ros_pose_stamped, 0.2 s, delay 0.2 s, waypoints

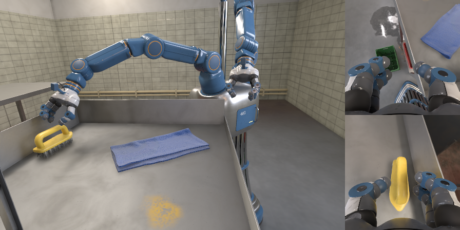R -19 -921 1042, 29 -63 -72, -82 -55 16, 42, tips 0 -33 116, 15 31 117, -15 32 117. L 362 -328 1094, 35 -54 -77, -84 -55 0, 42, tips 0 33 116, 15 -32 117, -15 -32 118. Camera 812 -989 1275, -77 56 -32, 60 80 -4
right_pose: {position: {x: -0.0189, y: -0.9213, z: 1.0423}, orientation: {x: 0.832, y: -0.409, z: 0.290, w: 0.237}}
right_gripper: {position: 0.0417}
right_thumb: {thumb_x: 0.0000, thumb_y: -0.0327, thumb_z: 0.1156}
right_index: {index_x: 0.0151, index_y: 0.0313, index_z: 0.1173}
right_middle: {middle_x: -0.0150, middle_y: 0.0319, middle_z: 0.1173}
left_pose: {position: {x: 0.3622, y: -0.3281, z: 1.0940}, orientation: {x: 0.826, y: -0.447, z: 0.302, w: 0.163}}
left_gripper: {position: 0.0424}
left_thumb: {thumb_x: 0.0000, thumb_y: 0.0331, thumb_z: 0.1161}
left_index: {index_x: 0.0153, index_y: -0.0317, index_z: 0.1173}
left_middle: {middle_x: -0.0153, middle_y: -0.0321, middle_z: 0.1179}

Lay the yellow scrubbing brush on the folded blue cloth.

right_pose: {position: {x: -0.0141, y: -0.9366, z: 1.0101}, orientation: {x: 0.838, y: -0.397, z: 0.287, w: 0.241}}
right_gripper: {position: 0.0419}
right_thumb: {thumb_x: 0.0000, thumb_y: -0.0328, thumb_z: 0.1152}
right_index: {index_x: 0.0151, index_y: 0.0320, index_z: 0.1173}
right_middle: {middle_x: -0.0150, middle_y: 0.0314, middle_z: 0.1170}
left_pose: {position: {x: 0.3624, y: -0.3290, z: 1.0940}, orientation: {x: 0.825, y: -0.450, z: 0.300, w: 0.163}}
left_gripper: {position: 0.0432}
left_thumb: {thumb_x: 0.0000, thumb_y: 0.0335, thumb_z: 0.1161}
left_index: {index_x: 0.0157, index_y: -0.0313, index_z: 0.1174}
left_middle: {middle_x: -0.0152, middle_y: -0.0318, middle_z: 0.1179}
